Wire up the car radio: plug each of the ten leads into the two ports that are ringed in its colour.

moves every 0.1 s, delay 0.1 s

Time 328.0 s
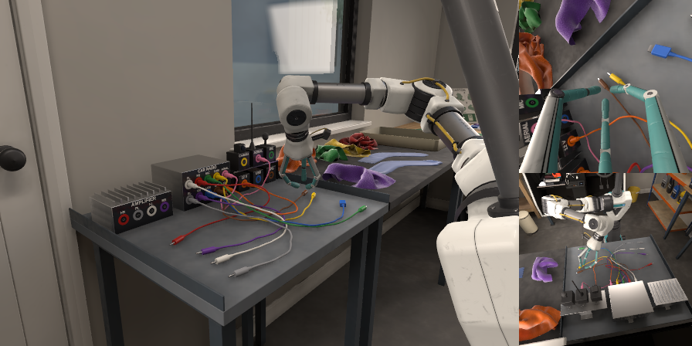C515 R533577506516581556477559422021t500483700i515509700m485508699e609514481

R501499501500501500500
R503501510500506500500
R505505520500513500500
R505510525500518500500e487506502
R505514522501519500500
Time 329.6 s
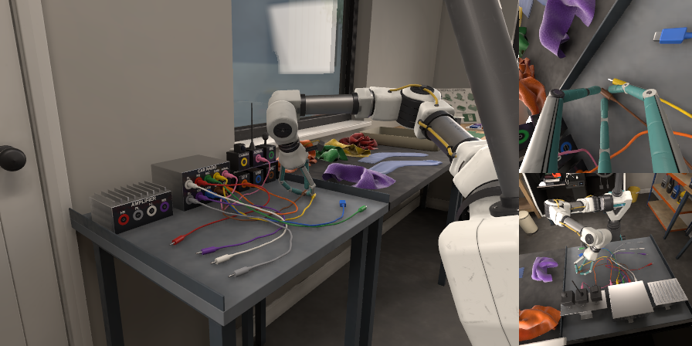C515 R535586515529581551460559430018t500483700i514505699m486505698e603519483

Rt500501500i496501501m503501501
Rt500502499i499503500m500503500
Rt500504498i497501499m503501499
Rt500504499
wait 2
R506500508500503499500
R513500517500507500500
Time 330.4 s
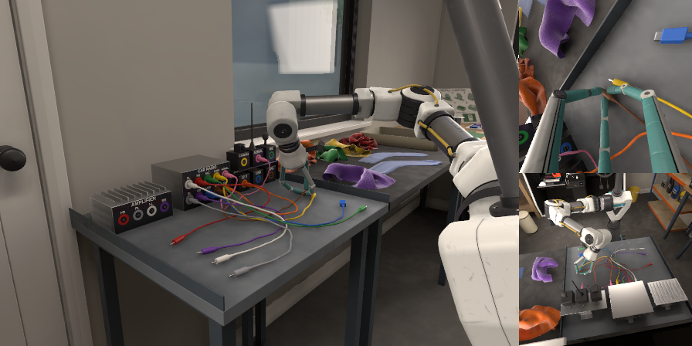C515 R536586515529581551459559430011t500488699i511504698m489505698e604519483

R519500527499510500500
R522497530499510500500
R517481524499508500500
R512464515499505501500e504489496
R511458512499504502500
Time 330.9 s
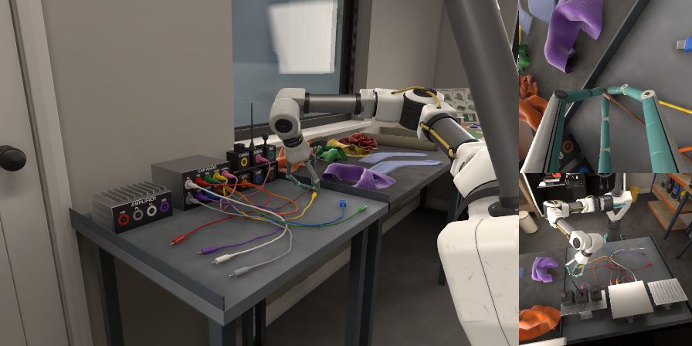C515 R543582526535582546451558435011t500489699i511505699m489506698e607519483

R514468514498504502500m502499500
R515494517498504502500i497500500m502499500
R512514514498503501500t500501500
R507517508i501501501m499501501
Rt500503501i498499501m502499501
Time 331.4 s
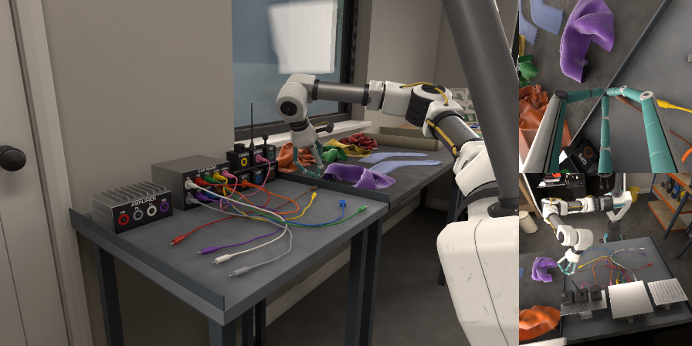C515 R548578531535584542446554436006t500490699i508505699m491505698e610518483

R501501499t500503501i498498501
Rt500504500i497498500m503498500
Rt500505500i496497500m504498500
Ri496498500
Rm504498500
Rt500504498i496497498m503498498
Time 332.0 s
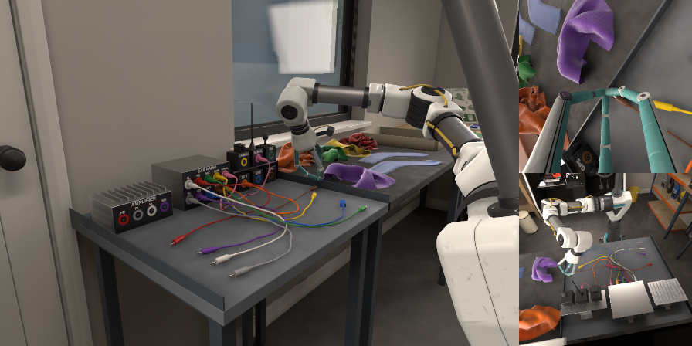C515 R548580532535584542446555436000t500495700i505504701m494504700e611519483

R494495490501499499500t500502498i498498498m502499498
R485490478502498499500t500496499i503501499m497501499
R475489466503498498500t500490500i508504499m493504500
R471493460503497498500t500489500i509505500m492505501e472490494
R476498466503498498500e476491494
R486500479e485494496
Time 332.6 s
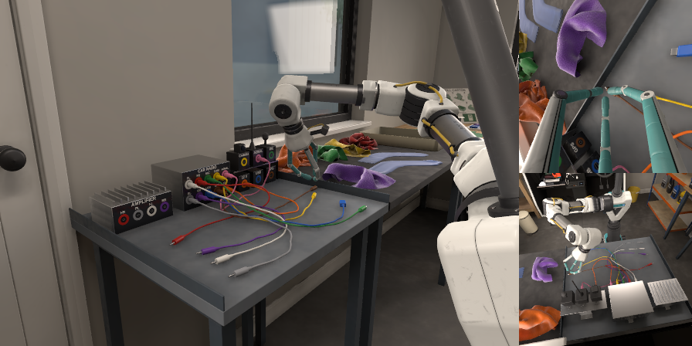C515 R542577523536582545449557436015t500486699i512507699m488507699e605516482

Rm499500500
hold
hold
R501500501
R507501508500499500500
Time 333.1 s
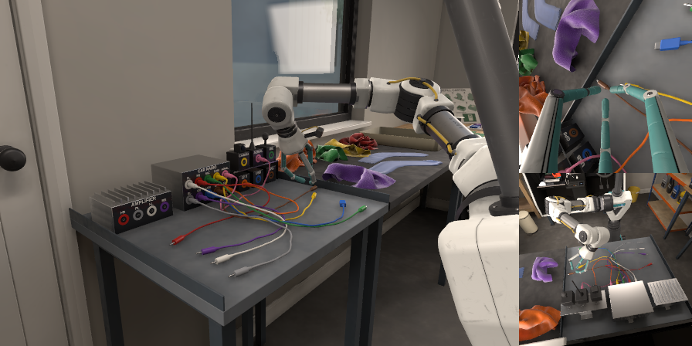C515 R538577518536581547450559437021t500483699i515509700m486508700e602514481

R514504516499498500500
R516509519499497500500
R514513517500497500500
R509515509500497500500
R504515504
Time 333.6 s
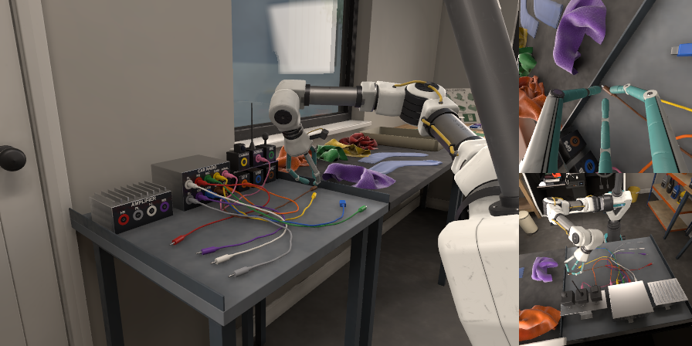C515 R543581525535581547452558434021t500483699i515509700m486508700e608517483

R501513500
R500510499
R500507498
R500505498
Rm500502500
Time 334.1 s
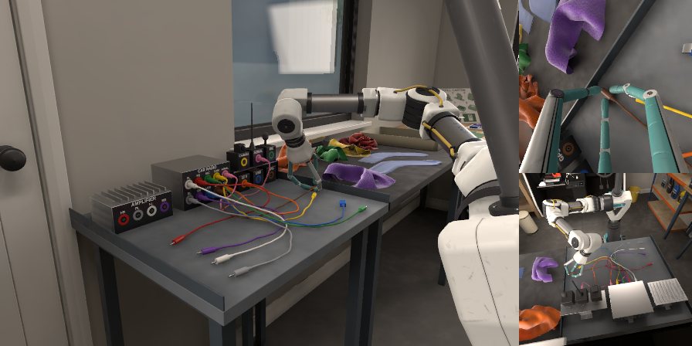C515 R544586526534581547453558434020t500483699i514507699m486507699e608519483

hold
R501503500t500502500i498502501m502503501
Rt500504500i496501501m504501501
Rt500504500
Rt500499500i496501501m504501501
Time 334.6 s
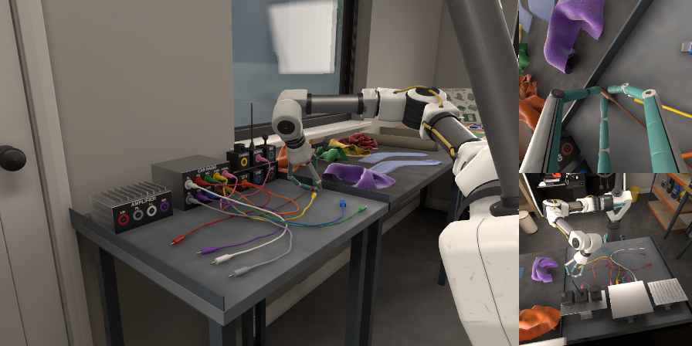C515 R543586525534581547453558434013t500485699i512504698m488503699e608520483

Rt500502499i498502500m502502500
Rt500503499i497502499m503502499
hold
hold
hold
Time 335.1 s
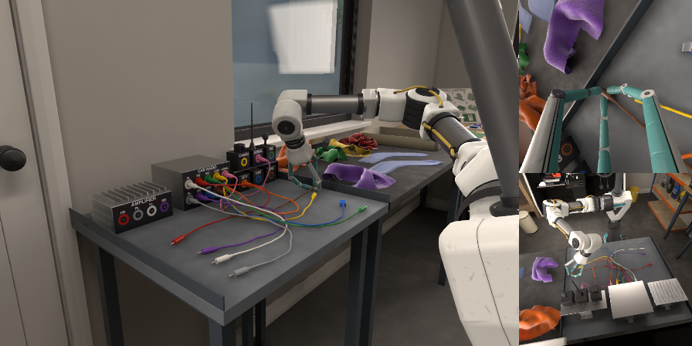C515 R544587526534581547453558434012t500486699i511503698m489503698e608520483

R501481500499502500500i498501500
R501463501499503500500
R506457508498505502500i497500500e499485494
R511468513498506502500e504491496
R514494517498506502500
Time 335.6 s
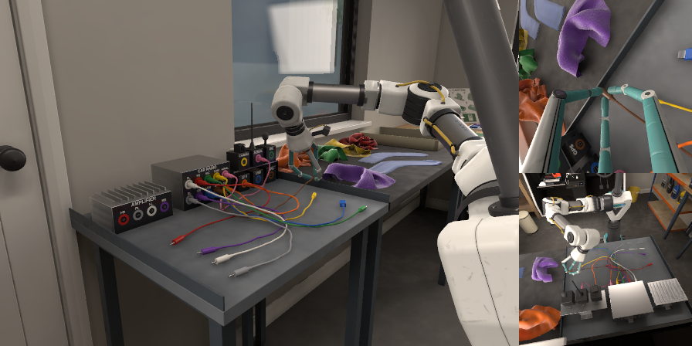C515 R545576527535582545450557435012t500488699i511505699m489505699e608516482

R511513514498505501500
R507516508
R503509502
hold
hold
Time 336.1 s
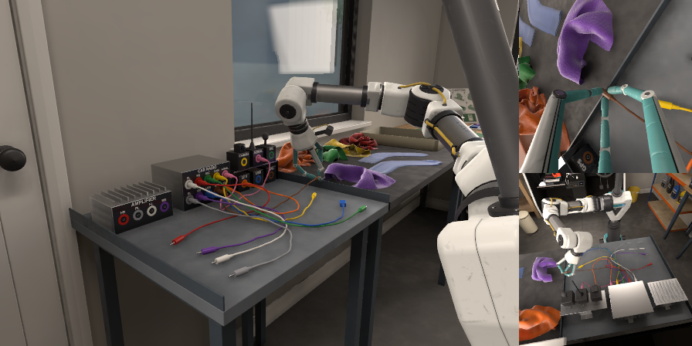C515 R548579532536584541445555436012t500488699i511505699m489505699e610518483

hold
R499503497506500495500i498500499m502500500
R497506495512500490500i499500500m501500500
R495509493516500486500t500499500i501500500m499500500
R495511493517500485500t500499500i501501500m499501500
